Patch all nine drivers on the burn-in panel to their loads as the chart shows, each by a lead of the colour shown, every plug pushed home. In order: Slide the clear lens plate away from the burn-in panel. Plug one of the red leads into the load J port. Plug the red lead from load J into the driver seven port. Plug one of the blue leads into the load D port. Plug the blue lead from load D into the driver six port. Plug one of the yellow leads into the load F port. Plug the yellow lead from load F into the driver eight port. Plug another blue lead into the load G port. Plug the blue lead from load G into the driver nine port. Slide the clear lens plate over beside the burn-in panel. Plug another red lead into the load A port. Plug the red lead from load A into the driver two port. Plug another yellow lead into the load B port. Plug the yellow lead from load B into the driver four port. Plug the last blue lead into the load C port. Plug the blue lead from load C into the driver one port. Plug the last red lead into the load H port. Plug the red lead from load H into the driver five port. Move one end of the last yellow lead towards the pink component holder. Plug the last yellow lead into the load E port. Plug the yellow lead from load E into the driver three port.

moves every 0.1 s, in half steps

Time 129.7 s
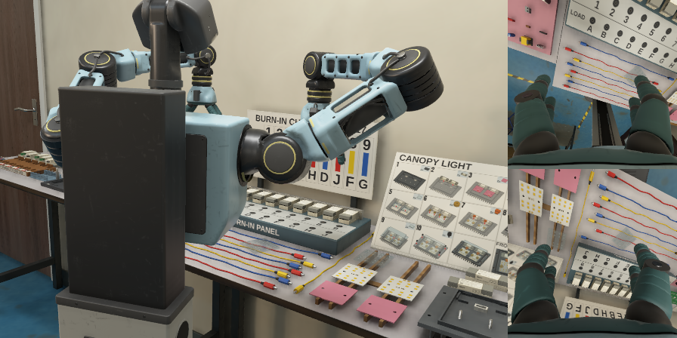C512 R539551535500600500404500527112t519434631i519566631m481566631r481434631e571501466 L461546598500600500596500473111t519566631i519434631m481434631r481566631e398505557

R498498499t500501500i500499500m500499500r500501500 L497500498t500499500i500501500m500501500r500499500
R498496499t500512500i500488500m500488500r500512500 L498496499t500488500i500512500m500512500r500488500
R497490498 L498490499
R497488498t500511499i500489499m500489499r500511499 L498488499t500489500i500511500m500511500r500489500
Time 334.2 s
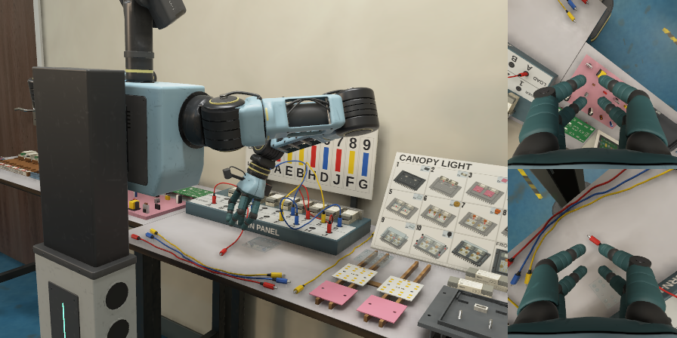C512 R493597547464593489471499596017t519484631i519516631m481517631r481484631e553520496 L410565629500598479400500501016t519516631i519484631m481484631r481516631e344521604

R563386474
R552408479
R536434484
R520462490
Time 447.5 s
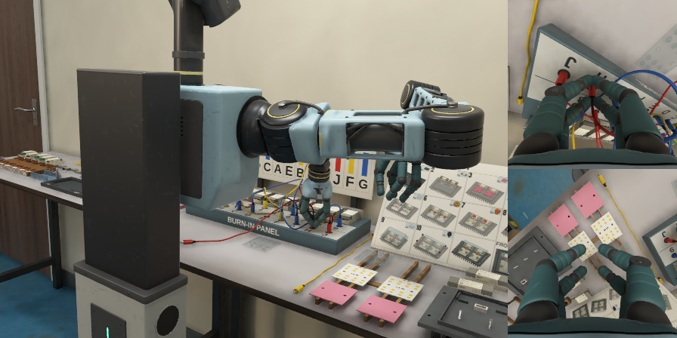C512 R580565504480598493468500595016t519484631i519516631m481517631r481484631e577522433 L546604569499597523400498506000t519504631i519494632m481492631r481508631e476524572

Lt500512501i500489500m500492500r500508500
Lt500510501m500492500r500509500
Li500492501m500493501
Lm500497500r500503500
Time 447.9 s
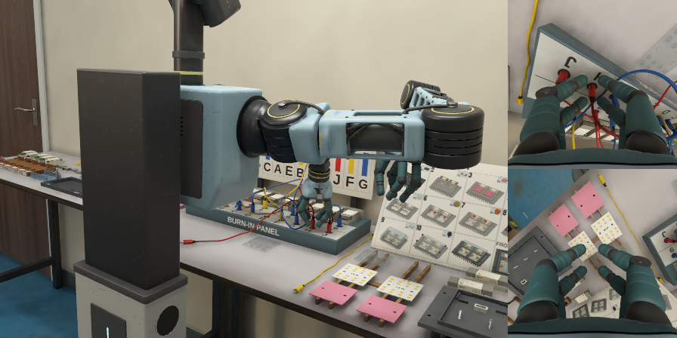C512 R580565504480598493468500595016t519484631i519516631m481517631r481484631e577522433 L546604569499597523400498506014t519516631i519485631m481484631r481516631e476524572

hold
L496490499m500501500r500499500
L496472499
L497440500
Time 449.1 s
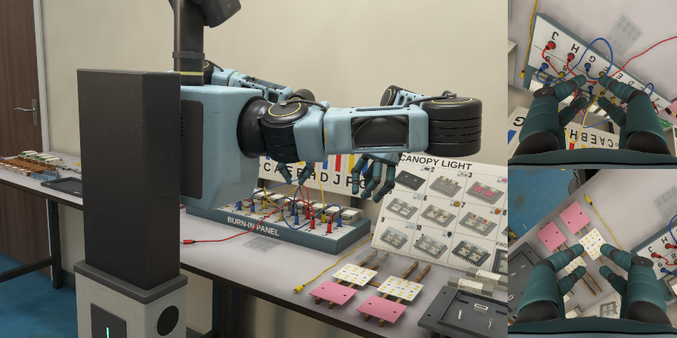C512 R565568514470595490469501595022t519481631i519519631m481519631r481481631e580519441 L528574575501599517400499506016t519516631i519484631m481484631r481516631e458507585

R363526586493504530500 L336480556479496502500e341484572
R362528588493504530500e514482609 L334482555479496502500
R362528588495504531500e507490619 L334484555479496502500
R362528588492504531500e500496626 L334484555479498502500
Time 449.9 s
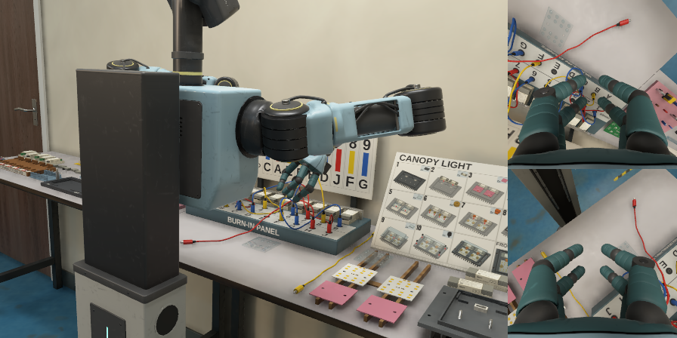C512 R522577542442579482472501596024t519480631i519520631m481519631r481481631e581517479 L477569593501600495400501504016t519516631i519484631m481484631r481516631e404509596

R364530589495506531500e459544618 L334486555479498502500
R365530587493506530500e449550614 L337486555479498502500
R368530587493506530500e441558613 L340486554480496503500
R379526578496504526500 L356486549482498504500
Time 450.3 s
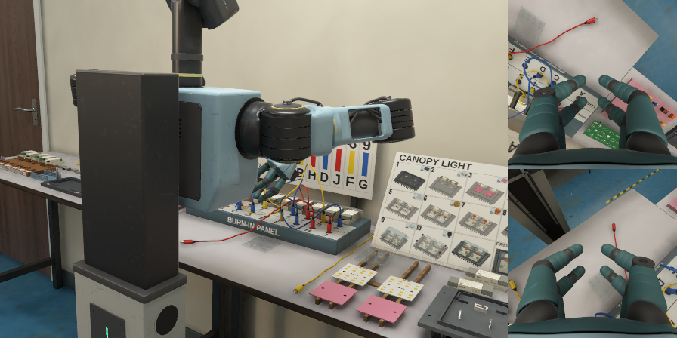C512 R500582556430568480474502596024t519480631i519520631m481519631r481481631e573524499 L452566602501599485400502502016t519516631i519484631m481484631r481516631e381518588

R403520563496504522500 L381490537485498504500
R432514542499504514500 L418492524
R465508521500504510500
L480498503498500503500
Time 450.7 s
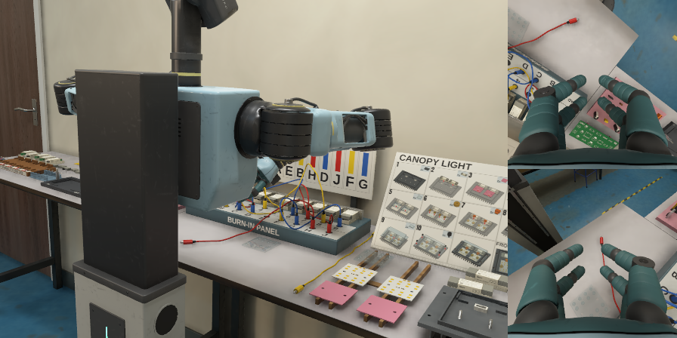C512 R490584564424562480475501597024t519480631i519520631m481519631r481481631e566531508 L439565607501598479400501501016t519516631i519484631m481484631r481516631e372523581

hold
R498500499
hold
hold
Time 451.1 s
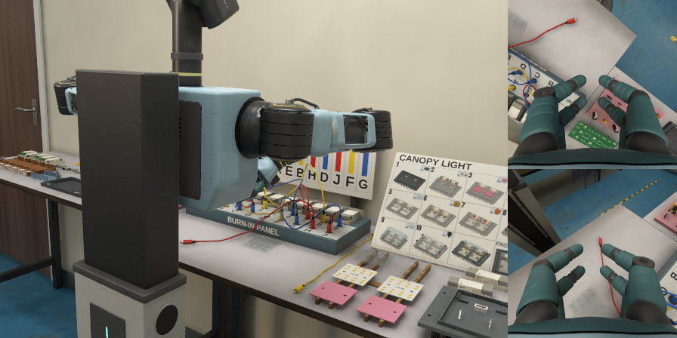C512 R489584564424561480476500597024t519480631i519520631m481519631r481481631e566531509 L438565607500598479400500501016t519516631i519484631m481484631r481516631e372523581

R500498497
R504498495 L504498495
hold
L504498495
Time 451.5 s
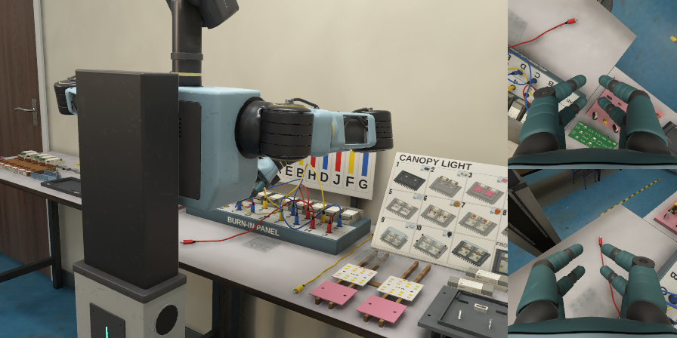C512 R489584564423561481476500597024t519480631i519520631m481519631r481481631e566531508 L439565607500598479400500501016t519516631i519484631m481484631r481516631e372523581

hold
hold
R488512496500504507500t500501500i500499500
R469528495498510516500t500504499i500494499m500495499r500505499
R442552495498518530500t500501500i500499500m500501500r500500501e492596484
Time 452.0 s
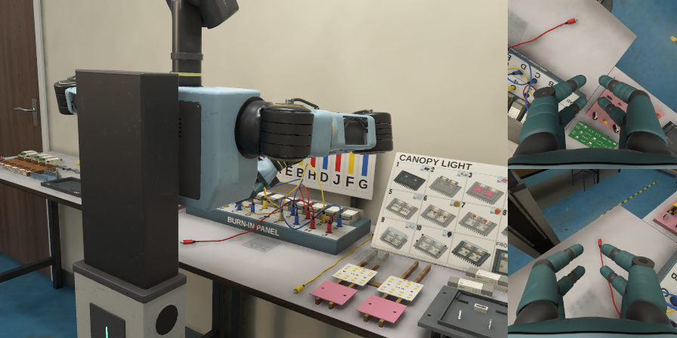C512 R488586564421559482477500597021t519481631i519519631m481519630r481481631e566533508 L439565607500598479400500501016t519516631i519484631m481484631r481516631e372523582

R419572496495526544500t500504499i500494499m500494499r500506499
R405588495495530551500t500500501i500501501m500501501r500499501
R402596495495532551500t500499500r500499500e447656464
R415596495497526542500m500502501
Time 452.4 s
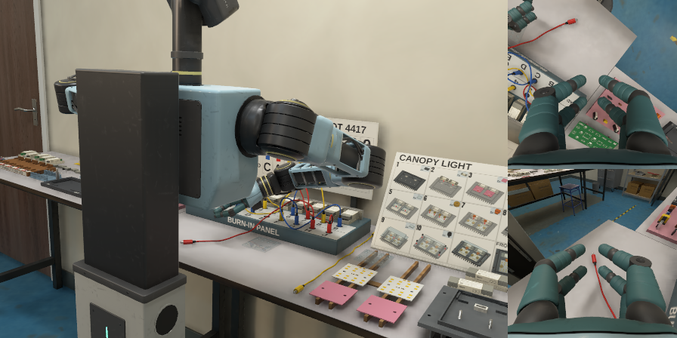C512 R474597564408538492491499600018t519483631i519517631m481517631r481483631e562554505 L439565606500598479400500501016t519516631i519484631m481484631r481516631e372522581

R434590496496520532500t500499500
R455574497498512520500i500501500
R471556496499506512500
R485532497
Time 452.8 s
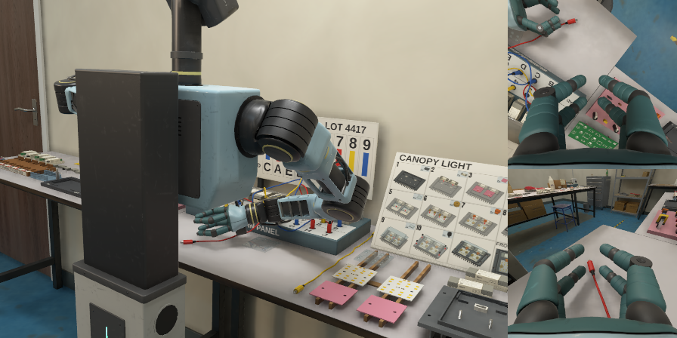C512 R465610564403523499499500600020t519482631i519518631m481518631r481482631e552569501 L439565607500598479400500501016t519516631i519484631m481484631r481516631e372522582

R494516495
hold
hold
hold
hold
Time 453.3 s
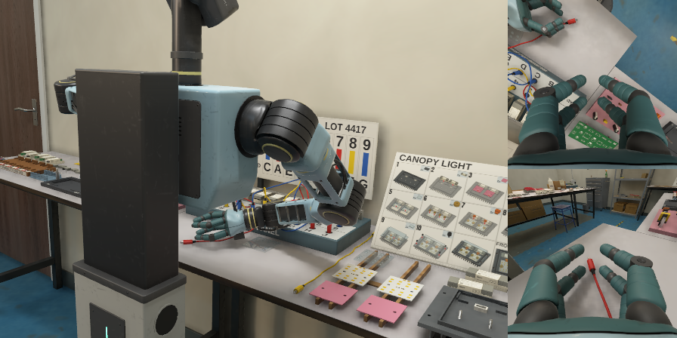C512 R464612564403523499499500600021t519482631i519518631m481518631r481482631e551570501 L439565606500598479400500501016t519516631i519484631m481484631r481516631e372522582

R496506499
R493516500
R490526500
R490530500
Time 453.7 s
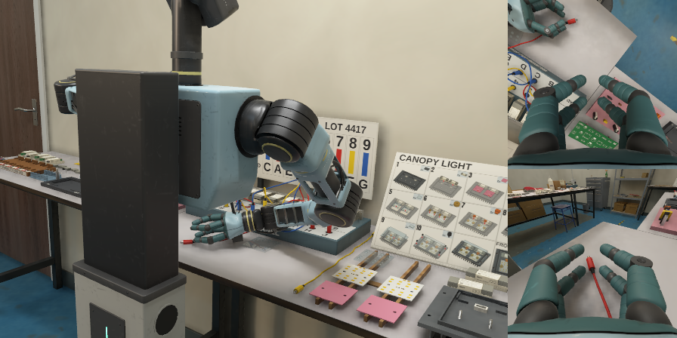C512 R463615564403523499499500600021t519482631i519518631m481518631r481482631e549571502 L439565607500598479400500501016t519516631i519484631m481484631r481516631e372522582

R493528500500502500500
R496522499t500505500i500494500m500495500r500504500
hold
R500508497500500500500t500505500i500494500m500495500r500504500
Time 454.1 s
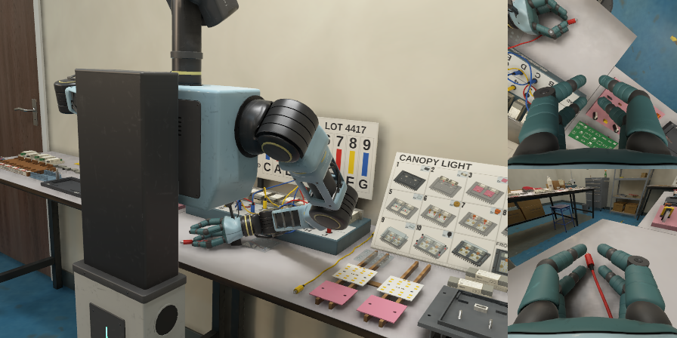C512 R462617564403522500500500600012t519486631i519514631m481517632r481483631e547573502 L439565606500598479400500501016t519516631i519484631m481484631r481516631e372522582

Rt500505500i500494500m500494500r500505500
Rt500505500i500494500m500493499r500506500
Rt500505500i500494500m500492499
Rt500505500i500494500m500492499r500507499
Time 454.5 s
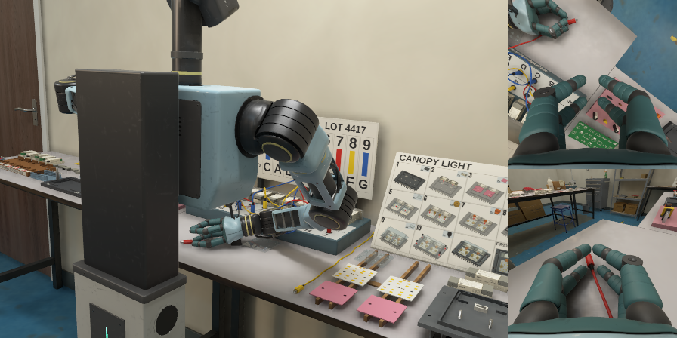C512 R462617564402522500499500600001t519491631i519508631m481515632r481484632e546573502 L439565606500598479400500501016t519516631i519484631m481484631r481516631e372522582

R500508497t500505500m500492499r500508499
R500506497m500491499r500508499
R500500497m500491499r500508499
R500490497m500492498r500509498
